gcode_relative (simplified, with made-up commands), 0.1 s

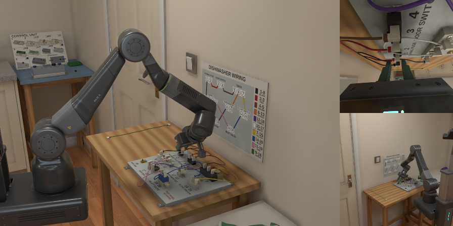R 561 113 54, -19 70 -68, -96 -28 -2, 26. Base. Camera 215 -1306 723, 19 92 -34, 98 -21 -1

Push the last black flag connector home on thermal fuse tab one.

G91 G1 X-0.9 Y1.6 Z3.7 A-6.4 B-1.6 C0.1 S25.8
